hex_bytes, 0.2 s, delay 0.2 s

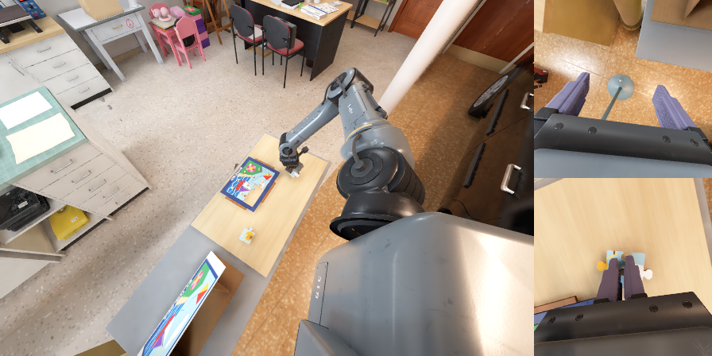R 153 844 520, 25 92 31, 78 0 -63, 10. L -204 690 -444, -26 96 -5, 52 18 84, 94. Base. Head -73 61. Camera 902, 0 88 48, 100 0 0

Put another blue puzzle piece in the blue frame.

76E7A07778AD7FE678FEC800800800800800800000800800800800800
